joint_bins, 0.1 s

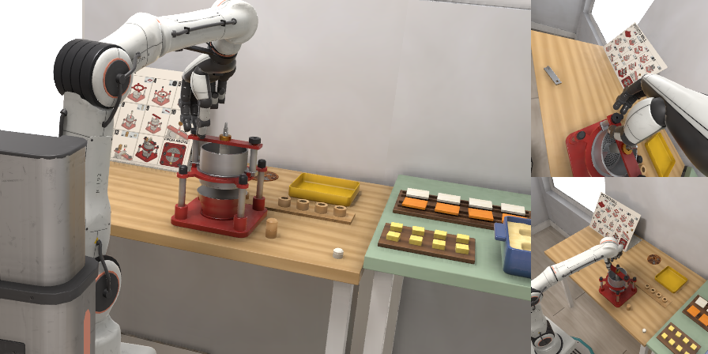R joints 21 0 86 5 87 -83, 572 -69 219, 0 -1 -100, 84 55 -1, 40, tips 21 36 177, 34 97 178, 9 97 178, -14 57 94, -31 56 84. Torso joints 285. Base. Camera -944 -441 596, 95 13 -30, 16 -98 8

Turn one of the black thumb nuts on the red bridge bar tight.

128 128 128 128 128 128 66 128 131 128 128 125 128 128 126 128 128 128 128 128 128 128 128 128 128 128
